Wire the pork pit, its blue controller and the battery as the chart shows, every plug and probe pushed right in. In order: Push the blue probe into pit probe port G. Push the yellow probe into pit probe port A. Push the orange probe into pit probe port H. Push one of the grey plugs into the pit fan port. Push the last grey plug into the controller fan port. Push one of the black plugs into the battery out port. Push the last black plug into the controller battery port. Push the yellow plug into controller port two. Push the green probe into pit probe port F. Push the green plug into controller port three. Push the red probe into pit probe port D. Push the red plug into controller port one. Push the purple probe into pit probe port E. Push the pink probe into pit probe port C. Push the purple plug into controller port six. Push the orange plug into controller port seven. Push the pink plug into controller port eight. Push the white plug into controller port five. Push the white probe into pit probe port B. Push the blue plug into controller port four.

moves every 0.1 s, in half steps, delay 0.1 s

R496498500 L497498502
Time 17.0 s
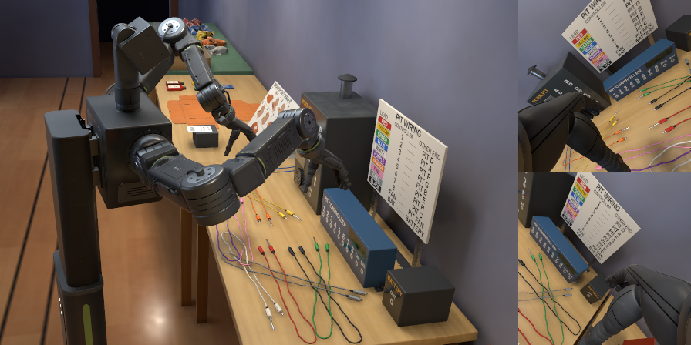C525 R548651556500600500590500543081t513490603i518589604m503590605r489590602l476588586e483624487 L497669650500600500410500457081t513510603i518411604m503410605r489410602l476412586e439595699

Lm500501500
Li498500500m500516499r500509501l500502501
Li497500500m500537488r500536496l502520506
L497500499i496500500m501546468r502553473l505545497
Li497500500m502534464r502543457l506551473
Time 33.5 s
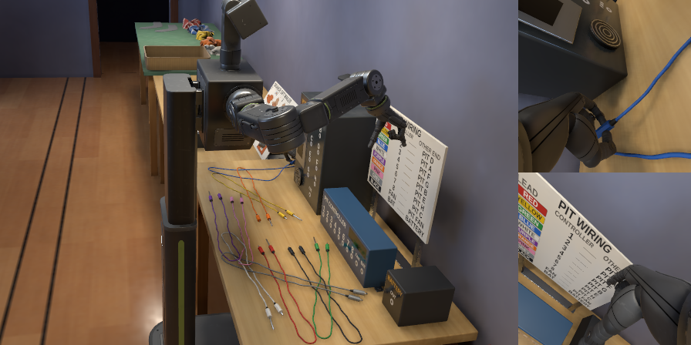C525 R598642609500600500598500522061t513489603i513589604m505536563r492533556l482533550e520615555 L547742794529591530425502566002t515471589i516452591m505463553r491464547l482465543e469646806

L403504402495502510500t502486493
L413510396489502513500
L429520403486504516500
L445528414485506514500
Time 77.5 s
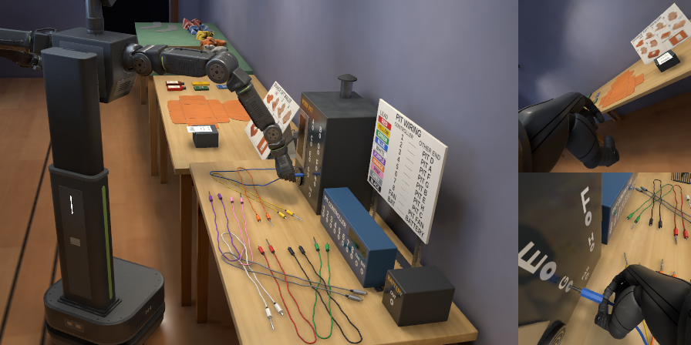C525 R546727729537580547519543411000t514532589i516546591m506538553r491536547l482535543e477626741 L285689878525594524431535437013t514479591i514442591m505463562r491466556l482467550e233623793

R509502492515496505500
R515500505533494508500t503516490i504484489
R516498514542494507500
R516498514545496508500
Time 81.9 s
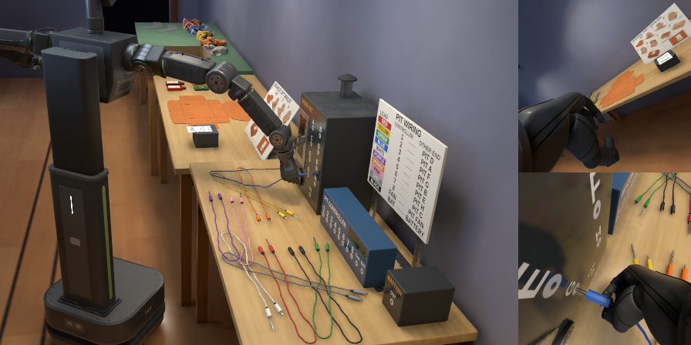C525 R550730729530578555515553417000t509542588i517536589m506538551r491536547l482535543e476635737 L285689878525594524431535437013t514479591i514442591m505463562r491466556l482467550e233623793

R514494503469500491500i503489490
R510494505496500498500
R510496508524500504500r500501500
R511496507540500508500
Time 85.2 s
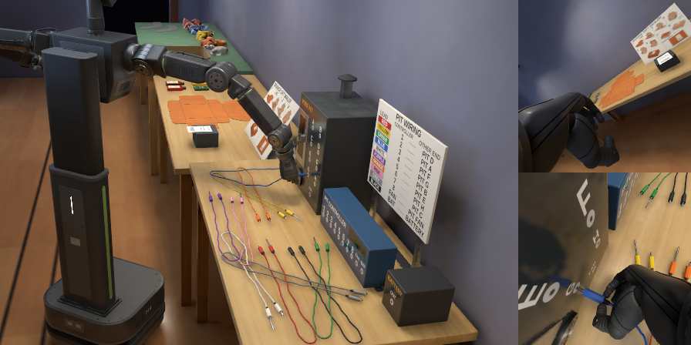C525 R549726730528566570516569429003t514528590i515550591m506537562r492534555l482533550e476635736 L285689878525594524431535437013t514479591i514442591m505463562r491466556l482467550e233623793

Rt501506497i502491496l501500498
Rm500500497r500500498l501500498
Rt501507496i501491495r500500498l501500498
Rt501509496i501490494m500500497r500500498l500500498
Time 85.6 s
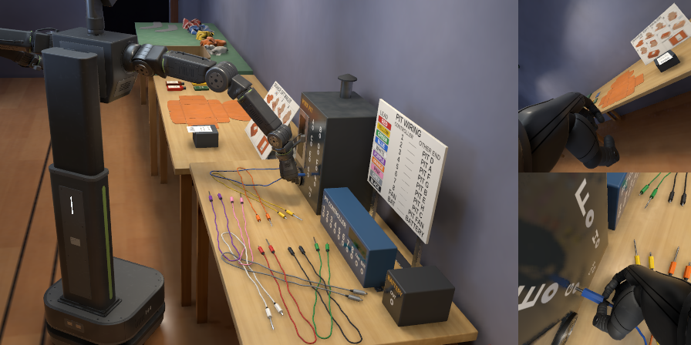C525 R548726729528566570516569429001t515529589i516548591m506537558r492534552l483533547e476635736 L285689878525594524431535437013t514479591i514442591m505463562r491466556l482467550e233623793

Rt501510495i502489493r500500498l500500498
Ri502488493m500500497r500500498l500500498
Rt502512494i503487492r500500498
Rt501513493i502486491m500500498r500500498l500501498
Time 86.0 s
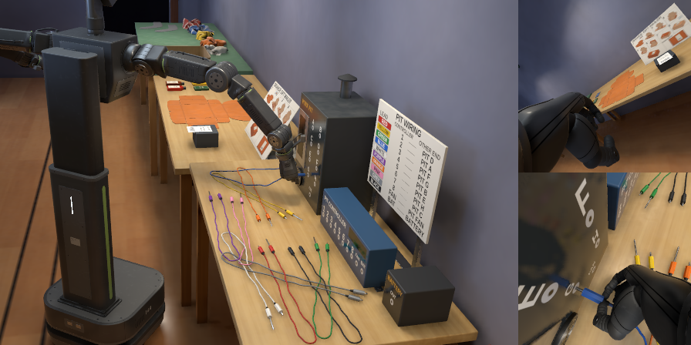C525 R548726729528566570516569429001t515529590i517549591m506537555r492533550l482533545e476635736 L285689878525594524431535437013t514479591i514442591m505463562r491466556l482467550e233623793

Rt502513492m500500498r500501498
Rt502514493i503485491
Rt502515492i503484490m500501498l500501499
Rm500501499r500501499
R501498502492500498500t503515491
R505498504476500496500
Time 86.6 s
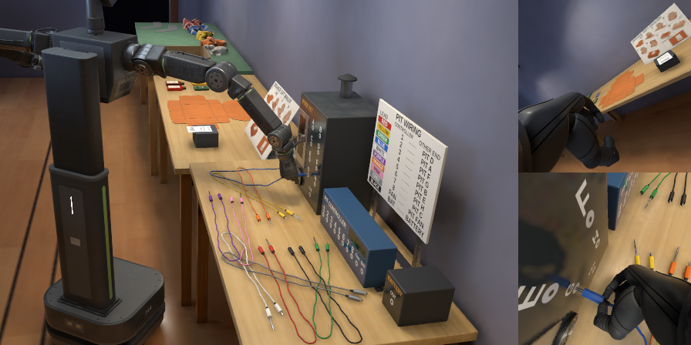C525 R548726729528566570516569429001t514529590i515548592m506538552r492535548l482535543e476635736 L285689878525594524431535437013t514479591i514442591m505463562r491466556l482467550e233623793

R508498505463500492500
R511496507456500489500r499501500
R511496507452500487500
R511496507452500487500
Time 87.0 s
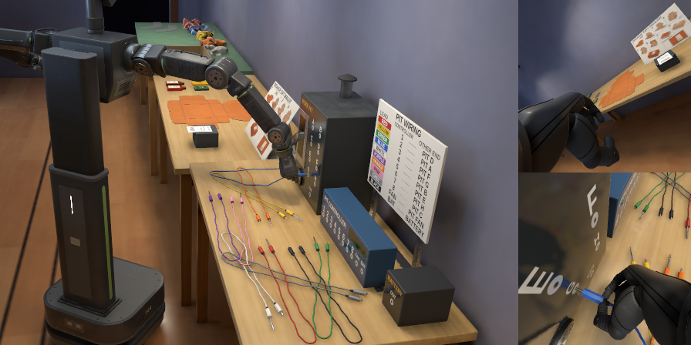C525 R549726729530577556518553417001t514529590i515548591m506538552r491535547l482535543e476630736 L285689878525594524431535437013t514479591i514442591m505463562r491466556l482467550e233623793

R511498507
R513500506498500497500
R511500503525500503500
R511500503542500507500
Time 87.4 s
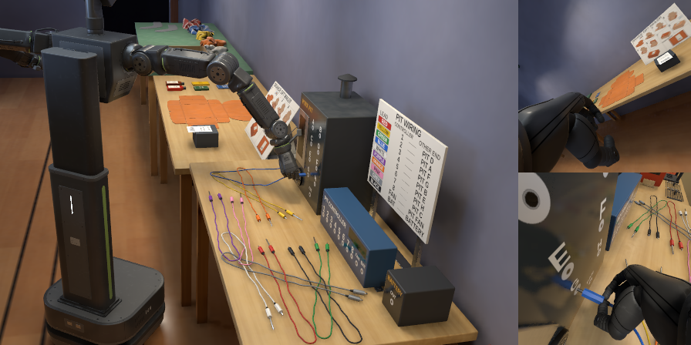C525 R550726729534583544519540410001t514529590i515548591m506538552r491536547l482535543e476630737 L285689878525594524431535437013t514479591i514442591m505463562r491466556l482467550e233623793

R511498503547498509500
R512498504549496508500
R513496506543496505500
R511494507
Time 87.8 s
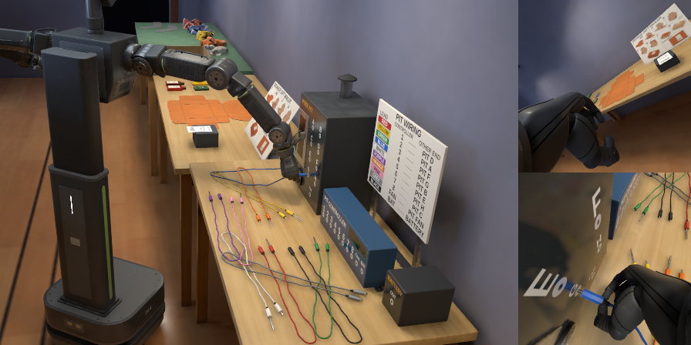C525 R550726729529571564516562423001t513529590i516547591m506538552r491536547l482535543e476636737 L285689878525594524431535437013t514479591i514442591m505463562r491466556l482467550e233623793

hold
hold
hold
hold
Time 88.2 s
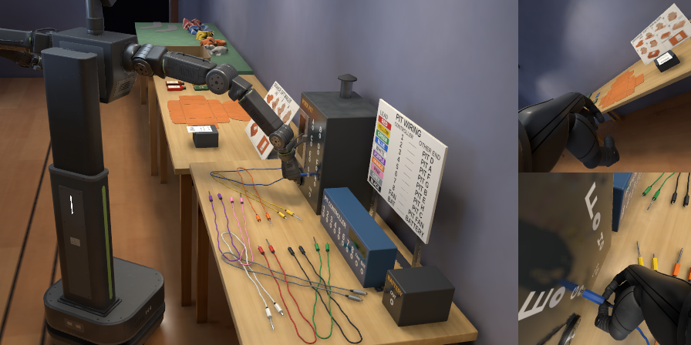C525 R551726730528565570517569429001t513529590i515548591m506538552r491536547l482535543e476637737 L285689878525594524431535437013t514479591i514442591m505463562r491466556l482467550e233623793

R507496503503500501500
R509496504515500502500
R510494505525498503500
R510494505512500500500t505516490i503485491r500501499
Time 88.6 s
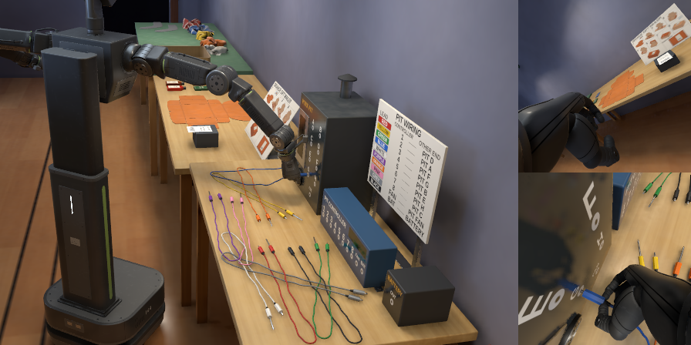C525 R551726730527561574516573434001t512529590i515548591m506538552r491536547l482535543e476641738 L285689878525594524431535437013t514479591i514442591m505463562r491466556l482467550e233623793

R512496504486502497500
R511498503466504495500
R509498504455502492500
R510498505453500491500
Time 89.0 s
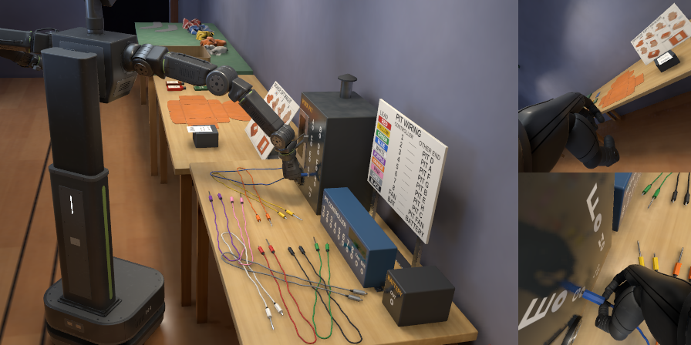C525 R551726730529569566515564425001t512529590i516547591m506538552r491536547l482535542e476637737 L285689878525594524431535437013t514479591i514442591m505463562r491466556l482467550e233623793

R511496507452500490500
R512496504452500490500
R512496504456500489500t506516489i503486492
R512496504481500495500
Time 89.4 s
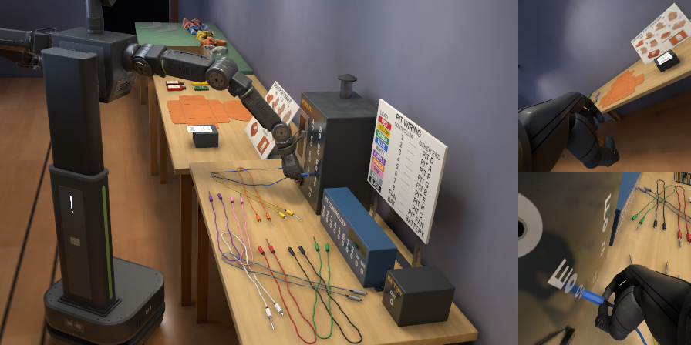C525 R552726729533583545518541411001t512529590i516546591m506538552r491536547l482535542e476632737 L285689878525594524431535437013t514479591i514442591m505463562r491466556l482467550e233623793

R511498503509502499500
R511498503520502502500
hold
hold
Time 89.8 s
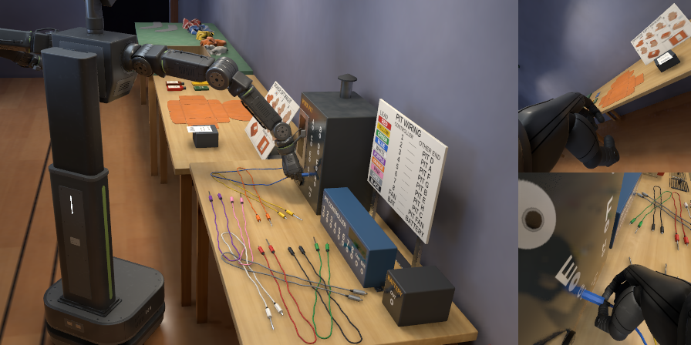C525 R552726729533581548517545412001t512529590i516546591m506538552r491536547l482535542e476633737 L285689878525594524431535437013t514479591i514442591m505463562r491466556l482467550e233623793

hold
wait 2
R505500501500500500500t504509495i501493497
R507498500t500499500i500499500
R505498501i500501500
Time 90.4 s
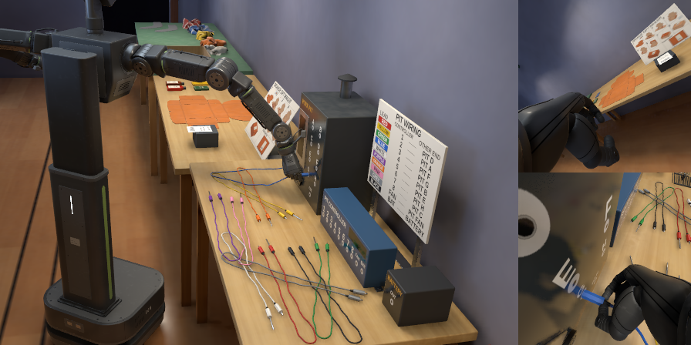C525 R552726729533581549517546413001t512529590i516546591m506538552r491536547l482535542e476633737 L285689878525594524431535437013t514479591i514442591m505463562r491466556l482467550e233623793

R503498501t501499500i500502500
Rt502498500i500502500
R497498499t502497500i500502499
Rt502494501i499507500m500499504r500499503l500499503
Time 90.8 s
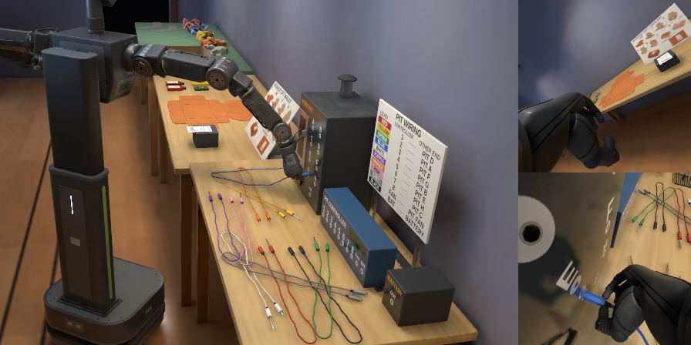C525 R553726729533581549517546413005t512526590i515549591m506538552r491536547l482535542e476633737 L285689878525594524431535437013t514479591i514442591m505463562r491466556l482467550e233623793

Rt502495500m500498506
Rt501499500m500498506r500498506l501499505
Rt501502500i500501500m500500505r500500503l500499503
Rm500501504r500501503
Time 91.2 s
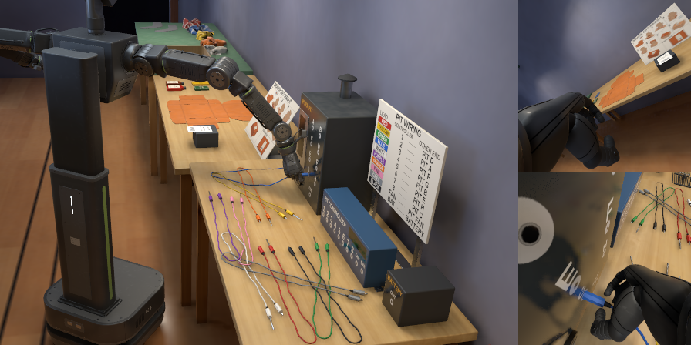C525 R553726729533581549517546413012t514522591i514556591m506536559r491535552l482533547e476632737 L285689878525594524431535437013t514479591i514442591m505463562r491466556l482467550e233623793

Rr500500502l500500501
R496492498499496498500l501500501 L498500504499500498500
R492484495496488498500l501500501 L498498508496502498500
R485466490495476496500r500499501l500500501 L499500517492504495500
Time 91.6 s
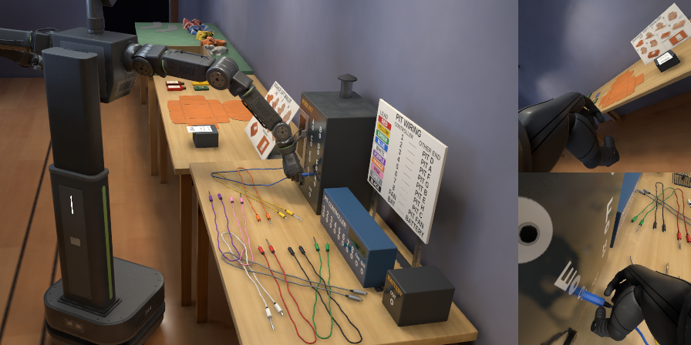C525 R552726729533581549518546413010t514523591i515556591m506537562r491535554l482533548e476631736 L285689878526594524431535437013t514479591i514442591m505463562r491466556l482467550e232624794

R476446487491460494500l500500501 L498502527486506492500
R462430491489448490500l500500501 L500504531485506490500e494518544
R452422499490438487500r500500501 L500504528486506492500e494518536
R443422511490434487500t500499500i500501500 L501504518
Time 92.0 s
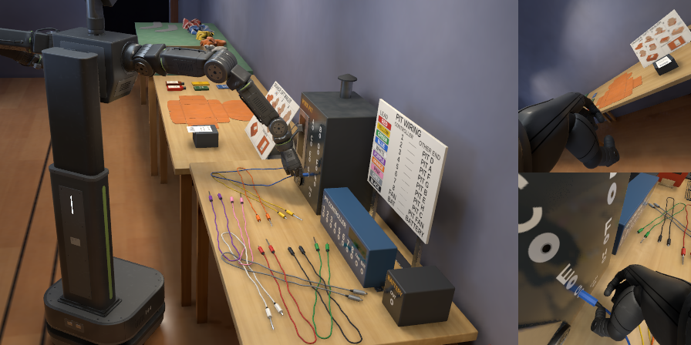C525 R548717727525582551539540417010t514524591i515556591m506537562r491534555l482533549e472620730 L286689882530594516430533436013t514479591i514442591m505463562r491466556l482467550e231626800

R437426524492432486500 L501502509496502498500
R431430537491432485500t500498500i499502500 L499500503
R428434551491432485500
R424438563492432486500i500501500
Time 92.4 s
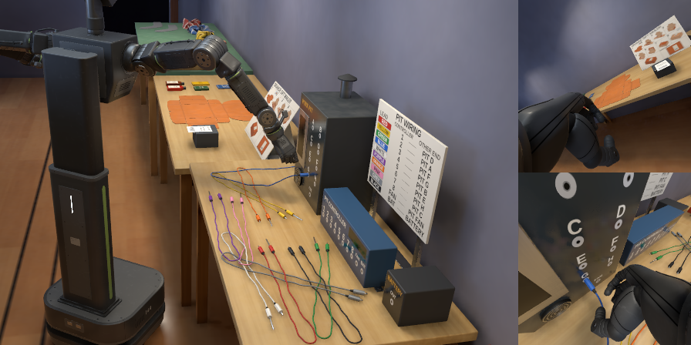C525 R538706731512584553570531436012t514522591i514557591m506537562r491534556l482533550e462608721 L286689883532594513430532436013t514479591i514442591m505463562r491466556l482467550e231627802

R420444577493432485500
R417448583493430485500
R415454591495430484500
R414458597495430484500
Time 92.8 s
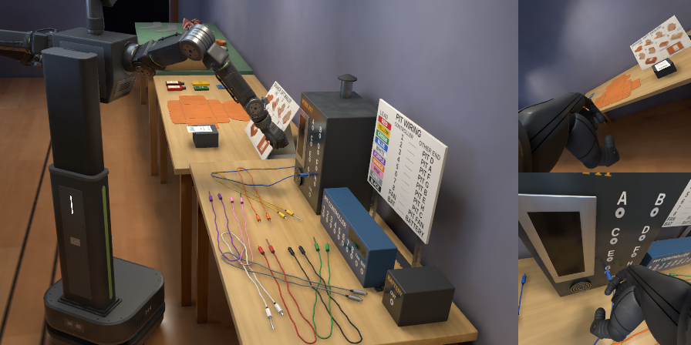C525 R524697743499586551591521466013t514522591i514558591m506537562r491534556l482533550e452600714 L286689883532594513430532436013t514479591i514442591m505463562r491466556l482467550e231627801

R411464601497432483500
R412470605496432482500
R411474608497434480500
R409480609499432479500
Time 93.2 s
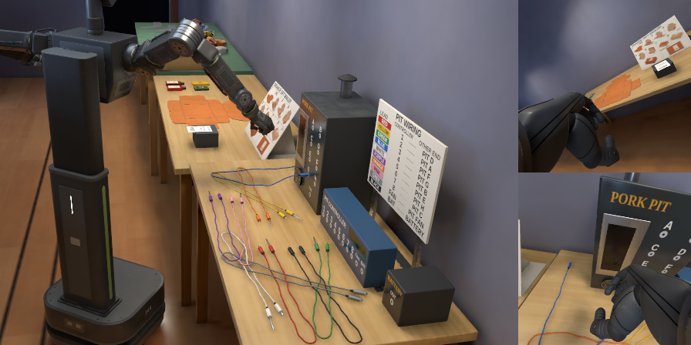C525 R510691758490588546599511502013t514522591i514558591m506537562r491534556l482533550e446597712 L286689883532594513430533436013t514479591i514442591m505463562r491466556l482467550e231627801

R410482611501434478500
R411486608501432478500
R414490606503434477500
R419494601503434475500
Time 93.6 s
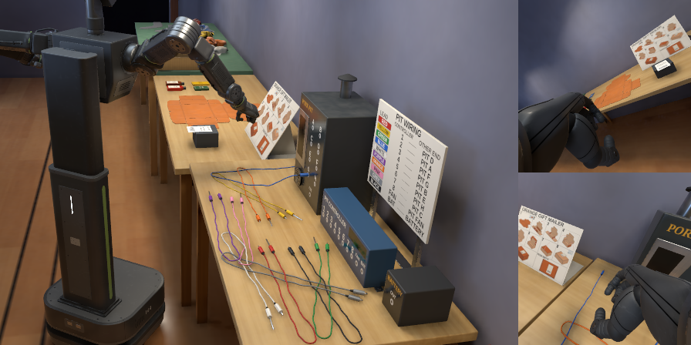C525 R495688775485590540592499538013t514522591i514558591m506537562r491534556l482533550e445597711 L286690883532594513430532436013t514479591i514442591m505463562r491466556l482467550e231627801

R423498596503434475500
R426502590504436472500
R430504582504436472500
R438504571506436471500
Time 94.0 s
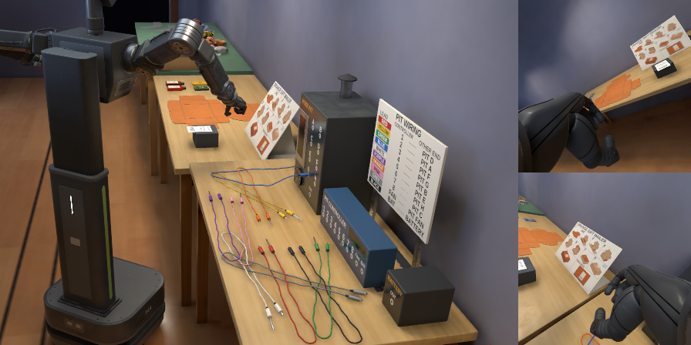C525 R483687790485592536571485569013t514522591i514558591m506537562r491534556l482533550e449599713 L286690883532594513430533436013t514479591i514442591m505463562r491466556l482467550e231627801

R444504562505436469500
R453506550506438468500
R460506538505440466500
R469506526505440466500
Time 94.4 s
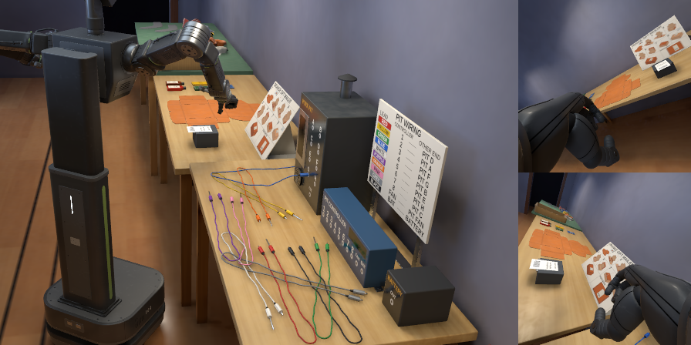C525 R474688800489594533539473588013t514522591i514558591m506537562r491534556l482533550e455600718 L286690883532594513430533436013t514479591i514442591m505463562r491466556l482467550e231627801

R478504514505442466500
R486504504504450472500
R493502497503462477500
R498502497502476485500
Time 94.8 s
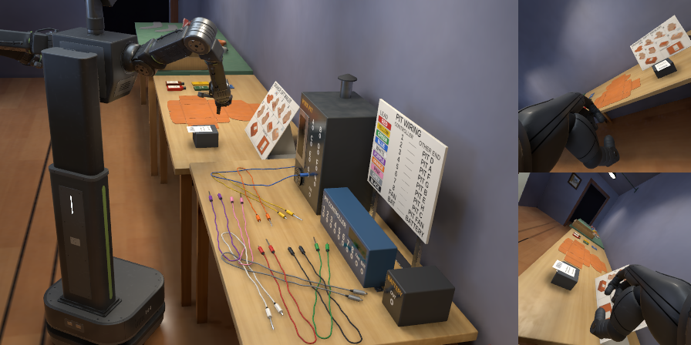C525 R471689802496594534504467594013t514522591i514558591m506537562r491534556l482533550e459597724 L286690884532594513430532436013t514479591i514442591m505463562r491466556l482467550e231627801

R501500497
R501500497
hold
hold
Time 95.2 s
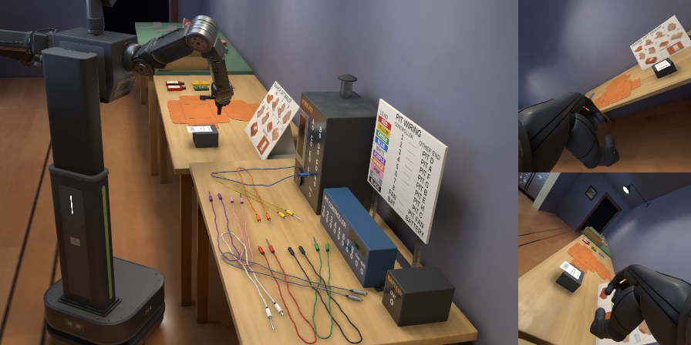C525 R471689802499594534495466594013t514522591i514558591m506537562r491534556l482533550e459597725 L286690883532594513430533436013t514479591i514442591m505463562r491466556l482467550e231627801

hold
hold
hold
hold
R502500499
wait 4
B499497499
B496492497
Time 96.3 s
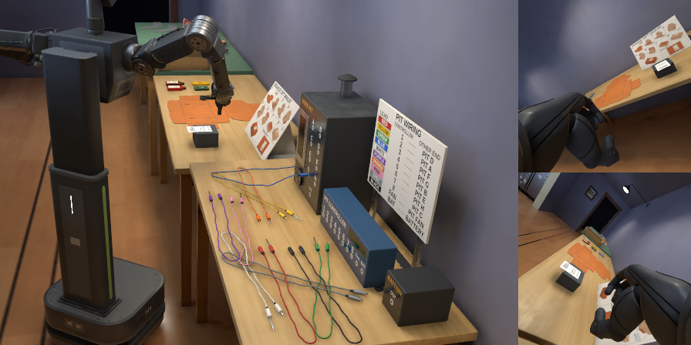C525 R471689802499594534495466594013t514522591i514558591m506537562r491534556l482533550e459597724 L286690884532594513430533436013t514479591i514442591m505463562r491466556l482467550e232627801

B493486495
B491480493
B489474490
B486468488
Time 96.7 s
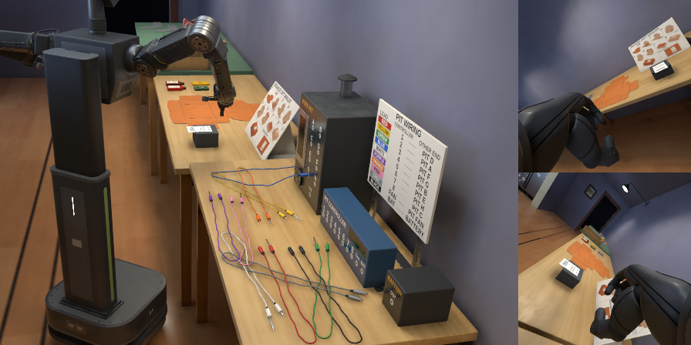C525 R476689795499594534497466594013t514522591i514558591m506537562r491534556l482533550e464597716 L292690880532594512429533438013t514479591i514442591m505463562r491466556l482467550e238627797

B483463486
B481459485
B479454483
B477450481
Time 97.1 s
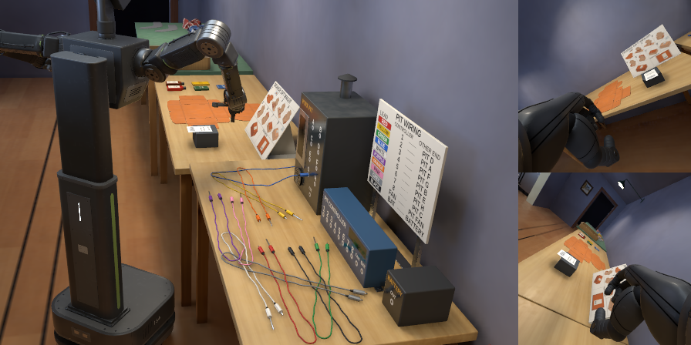C525 R489689776501594534501466594013t514522591i514558591m506537562r491534556l482533550e474597697 L309690869533594511426532441013t514479591i514442591m505463562r491466556l482467550e252627789

B475446480
B473442479
B471439477
B470436476
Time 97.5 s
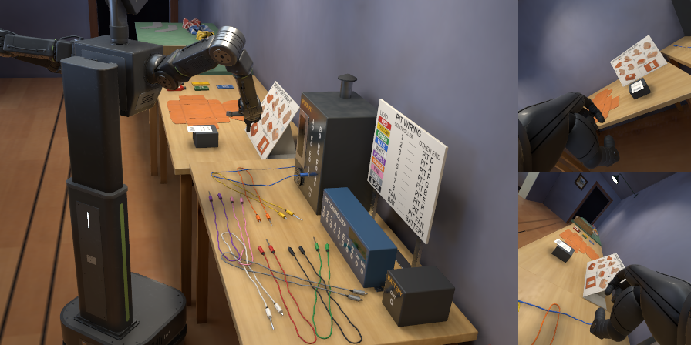C525 R506689749503594534507466594013t514522591i514558591m506537562r491534556l482533550e487596670 L332690852533594509423532445013t514479591i514442591m505463562r491466556l482467550e271627775

B470434476
B469433475
B468432474
B467431474
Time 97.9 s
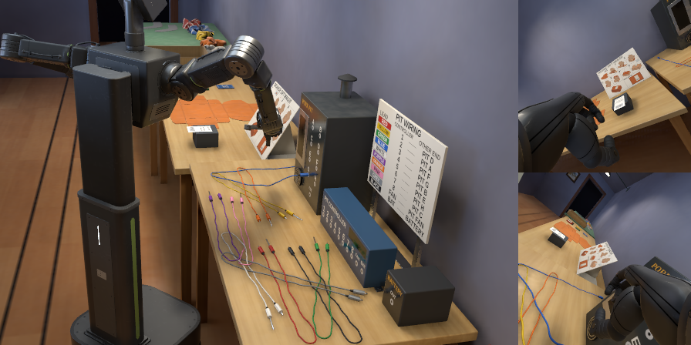C525 R525689715505594534513466593013t514522591i514558591m506537562r491534556l482533550e500596637 L359690830534594507419532451013t514479591i514442591m505463562r491466556l482467550e292627758

B468431475
B468432475
B468433475
B469434475
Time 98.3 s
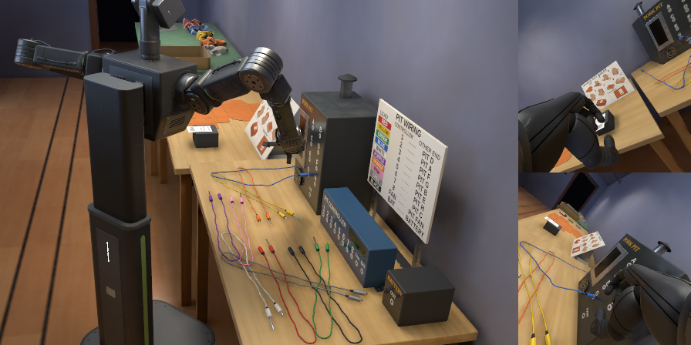C525 R542689678508594533520466592013t514522591i514558591m506537562r491534556l482533550e511596602 L385689805534594504416532457013t514479591i514442591m505463562r491466556l482467550e313627738

B470436476
B472438477
B473441478
B475445480
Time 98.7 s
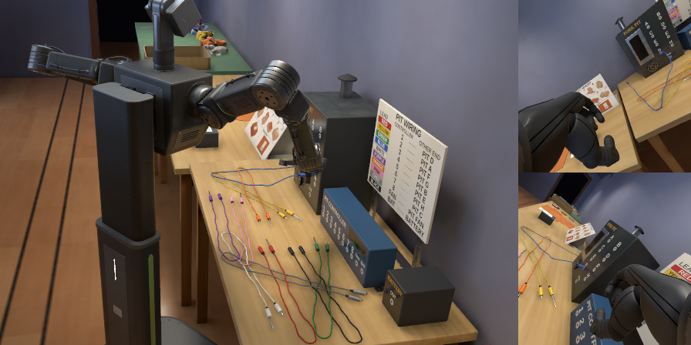C525 R555689642510594533527466590013t514522591i514558591m506537562r491534556l482533550e519596570 L407689781534594502413532463013t514479591i514442591m505463562r491466556l482467550e330627719

B476449481
B478453483
B480458484
B483463486
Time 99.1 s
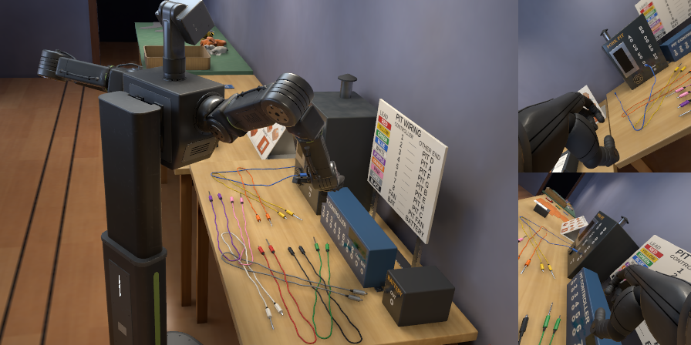C525 R563689614512594532531466588013t514522591i514558591m506537562r491534556l482533550e523597546 L423689760534594500411532468013t514479591i514442591m505463562r491466556l482467550e342627704

B486468488
B488473490
B490479492
B493484494
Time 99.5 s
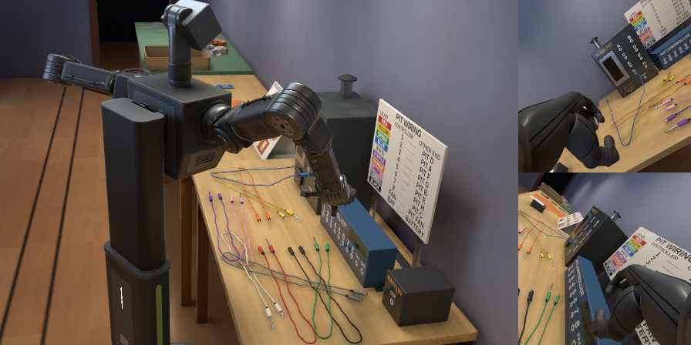C525 R567689597513594532534466587013t514522591i514558591m506537562r491534556l482533550e525597531 L432689748534594499410532471013t514479591i514442591m505463562r491466556l482467550e349627695

B496490497
hold
hold
hold
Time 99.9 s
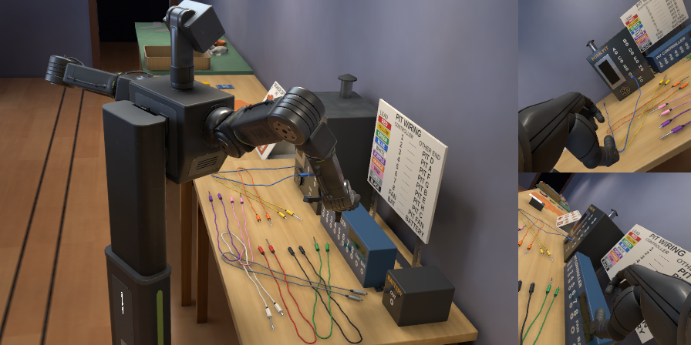C525 R568689592513594532535466587013t514522591i514558591m506537562r491534556l482533550e525597528 L434689744534594499410532472013t514479591i514442591m505463562r491466556l482467550e350627693

hold
hold
hold
L511508503493502500500
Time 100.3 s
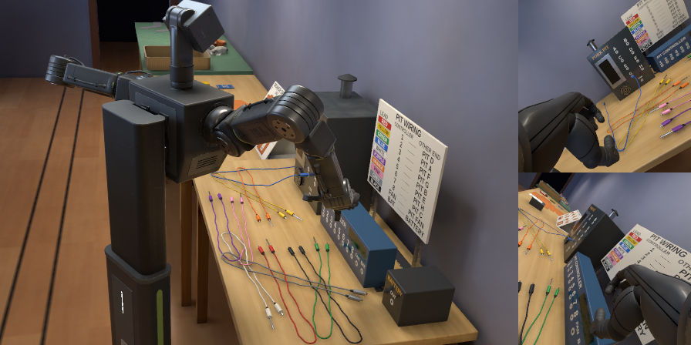C525 R568689593513594532535466587013t514522591i514558591m506537562r491534556l482533550e525597528 L434690745534594498410533471013t514479591i514442591m505463562r491466556l482467550e350627693

L526520512486504499500
L554540519474506499500
L577556523467508499500
L602566518466508502500
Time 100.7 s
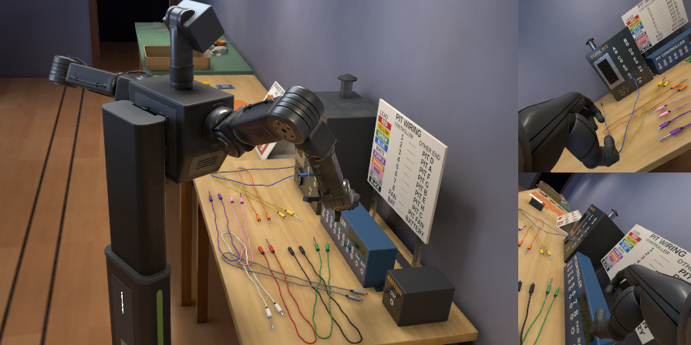C525 R568689593513594532535466587013t514522591i514558591m506537562r491534556l482533550e525596528 L439693746535593489409530471013t514479591i514442591m505463562r491466556l482467550e355629704

L616570509471508506500
L626566496478506511500
L630562482482504513500
L632554471486502516500
